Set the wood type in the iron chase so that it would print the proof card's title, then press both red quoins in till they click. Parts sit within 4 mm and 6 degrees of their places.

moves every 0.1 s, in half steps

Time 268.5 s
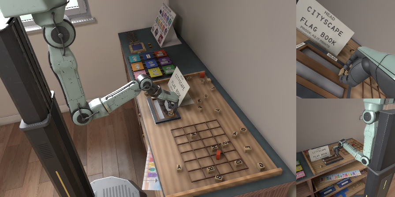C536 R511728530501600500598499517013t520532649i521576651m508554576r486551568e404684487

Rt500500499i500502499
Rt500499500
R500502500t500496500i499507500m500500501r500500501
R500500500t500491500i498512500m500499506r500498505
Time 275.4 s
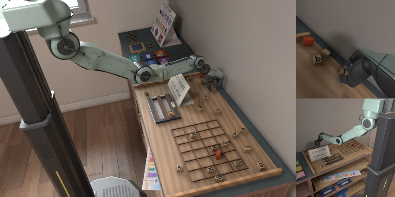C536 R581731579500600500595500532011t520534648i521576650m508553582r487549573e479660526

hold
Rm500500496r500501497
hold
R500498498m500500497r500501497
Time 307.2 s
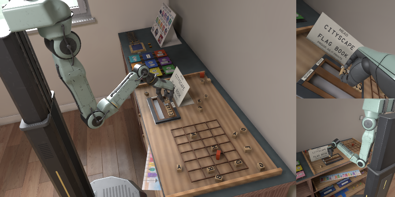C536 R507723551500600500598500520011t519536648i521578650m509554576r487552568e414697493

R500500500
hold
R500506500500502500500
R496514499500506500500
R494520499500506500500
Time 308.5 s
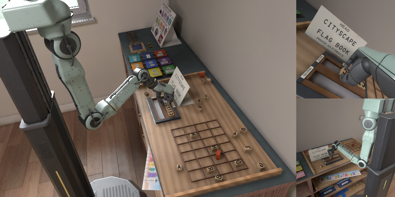C536 R507729550500600500599500516011t519536648i521578650m509554576r487552568e412697492

R500502500t501508498i501492498
R500504500t500503499i500497499
Rt500499500i500501500
hold
Rt500499500i500501500
Rt500499500i500501500
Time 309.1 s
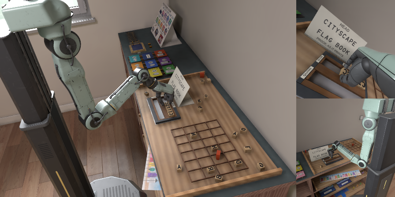C536 R507729550500600500599500516013t519535648i520580650m509554576r487552568e411697492

R500502500t500497500i499504500
R500500500t500491500i499508500m500499504r500499503
R500492500t500485500i499514500m500499507r500499506
R502480498i499514500m500500507r500499506
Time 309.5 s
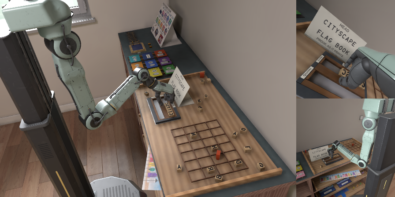C536 R507727550500600500599500516028t519524648i519590650m509553581r487551572e412697492

R510468491500498500500t500494500i500505500m499500507r500499507
R521460481500494500500i500498500m499500506r500499506
R543456462498488500500t500501500m500499506r500498505
R560460445498484500500
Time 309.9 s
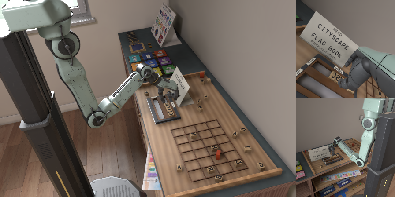C536 R514719544500600499597500523032t519521648i519591650m508552588r487549579e416697494

R572470435498482500500m500500502
R574478433498480500500
R574484433498480500500
R574488433496482497500
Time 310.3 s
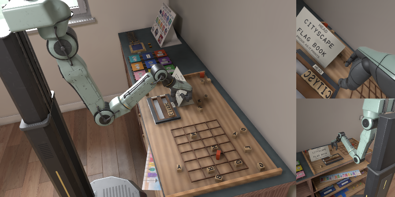C536 R530714529500600498593500538031t519521648i519591650m508553590r487548579e427695495

R574492431496480497500
R574494431496480497500
R574496431498480498500
R574500431498480498500
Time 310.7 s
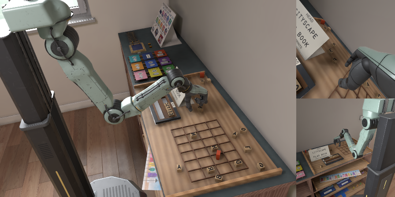C536 R547713513502600497585500552031t519521648i519591650m508553590r487548579e442691492

R574502431496482497500
R574502433496482497500
R574504433498480498500
R572506433498480498500
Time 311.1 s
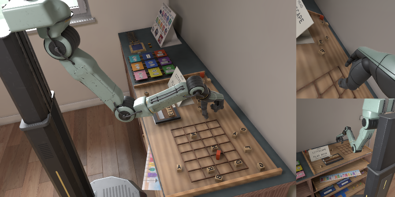C536 R563714498503600496576500564031t519521648i519591650m508553590r487548579e458684486

R572510433498480498500
R570512434498482498500
R562514441499484496500
R555516450499486496500
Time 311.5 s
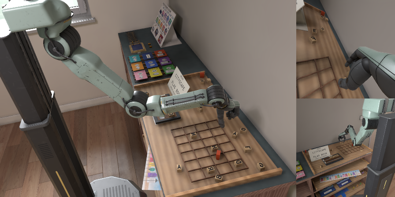C536 R578717484505600496567500575031t519521648i519591650m508553590r487548579e474673477

R548520457498488498500
R540526464498490498500
R529530474498492498500
R514518486
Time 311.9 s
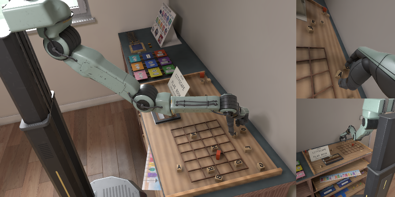C536 R586723477506600495561500579031t519521648i519591650m508553590r487548579e484661472

hold
hold
hold
R500502502
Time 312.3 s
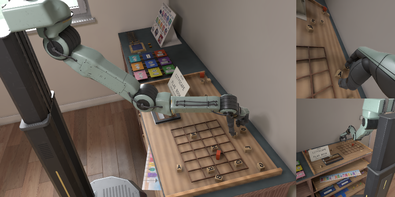C536 R586723477507600495561500579031t519521648i519591650m508553590r487548579e485661472

hold
R500508502t500503500i500497500
R498520502500498500500t500504500i500496500
R498526502i500496500
